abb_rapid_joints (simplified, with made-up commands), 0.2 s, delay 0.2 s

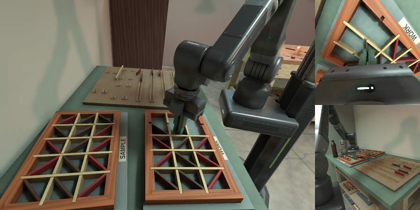R joints -58 40 88 0 51 -2, 377 380 32, 0 0 -100, -86 50 0, 5. Torso joints 438. Camera 388 796 368, 13 -84 -53, -98 -20 8
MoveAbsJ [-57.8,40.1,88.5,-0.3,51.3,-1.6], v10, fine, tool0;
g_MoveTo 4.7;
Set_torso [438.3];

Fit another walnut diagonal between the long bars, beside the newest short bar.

MoveAbsJ [-57.6,40.2,88.2,0.1,51.8,-2.1], v10, fine, tool0;
g_MoveTo 16.7;
